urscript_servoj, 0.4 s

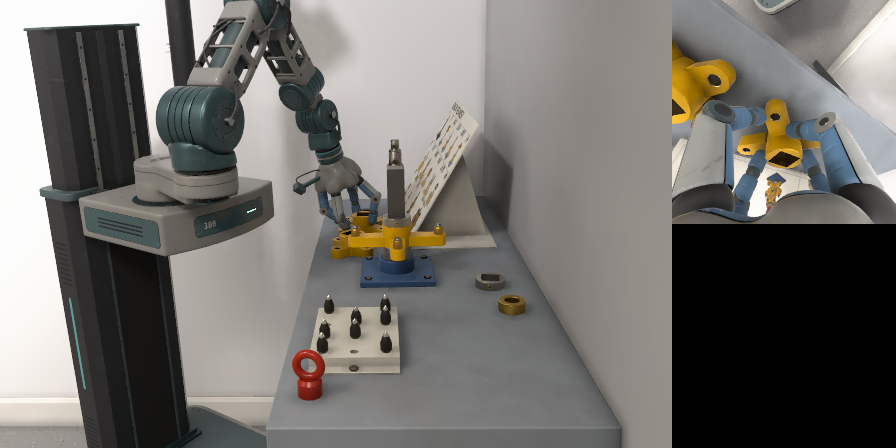R joints 18 -115 37 114 8 13 -18, 214 378 32, 11 29 -95, -39 89 23, 69, tips 0 -42 155, 16 0 154, 0 46 157, -46 0 157. Torso joints 574. Base. Camera 1111 -841 482, -59 76 -29, 80 60 -4
servoj([0.3121, -2.0050, 0.6418, 1.9975, 0.1470, 0.2193, -0.3213])
rq_move(145)
set_thumb([0.000, -0.042, 0.155])
set_index([0.016, 0.000, 0.154])
set_middle([0.000, 0.046, 0.157])
set_ring([-0.046, 0.000, 0.157])
set_torso([0.574])
set_base([0.000, 0.000, 0.0000])

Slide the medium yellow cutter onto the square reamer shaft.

servoj([0.3183, -2.0126, 0.5524, 2.0226, 0.1611, 0.2833, -0.3361])
rq_move(169)
set_thumb([0.000, -0.008, 0.141])
set_index([-0.025, 0.000, 0.118])
set_middle([0.000, -0.008, 0.126])
set_ring([0.008, 0.000, 0.126])
set_base([0.000, 0.000, -0.0003])
